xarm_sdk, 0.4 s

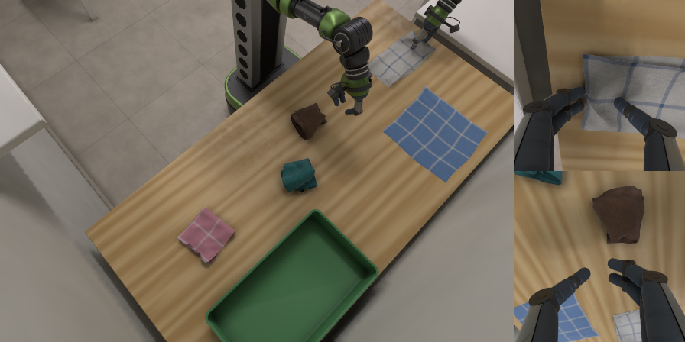R 488 -277 908, 0 0 -100, -96 28 0, 25, tips 0 -21 145, 12 20 147, -12 20 146. L 500 217 797, 0 -1 -100, -8 -100 1, 41, tips 0 30 145, 12 -29 147, -12 -29 147. Base. Camera 640 -835 1750, -22 24 -94, 72 69 1
right.set_servo_cartesian([488.0, -276.8, 907.9, -180.0, 0.2, -106.4])
right.set_gripper_position(166)
right.move_thumb(0.0, -21.5, 145.3)
right.move_index(11.5, 20.3, 146.6)
right.move_middle(-11.5, 20.1, 146.4)
left.set_servo_cartesian([500.2, 216.7, 797.0, 179.6, 0.0, -4.8])
left.set_gripper_position(279)
left.move_thumb(0.0, 29.7, 145.5)
left.move_index(11.5, -28.7, 146.7)
left.move_middle(-11.5, -28.9, 146.7)
base.move(0.0, 0.0, 0.0)

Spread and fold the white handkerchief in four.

right.set_servo_cartesian([488.6, -276.6, 907.8, -180.0, 0.1, -106.4])
right.set_gripper_position(167)
right.move_thumb(0.0, -21.4, 145.3)
right.move_index(11.5, 20.9, 146.6)
right.move_middle(-11.5, 20.5, 146.4)
left.set_servo_cartesian([499.4, 213.7, 793.3, 180.3, 0.2, -4.3])
left.set_gripper_position(182)
left.move_thumb(0.0, 23.5, 145.4)
left.move_index(11.5, -20.5, 146.6)
left.move_middle(-11.5, -20.9, 146.7)
base.move(0.1, 0.1, 0.0)
